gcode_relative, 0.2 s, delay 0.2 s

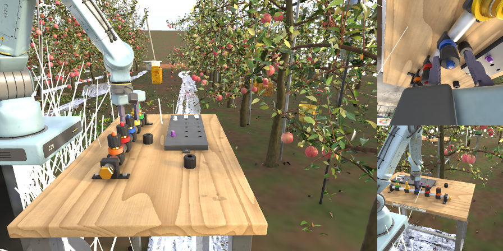R 438 -50 941, 0 0 -100, 69 73 0, 43. Camera 638 -800 1155, 1 95 -30, 100 -1 0

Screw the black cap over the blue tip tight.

G91 G1 X-0.5 Y0.0 Z0.1 A0.0 B0.1 C-0.2 S25.0
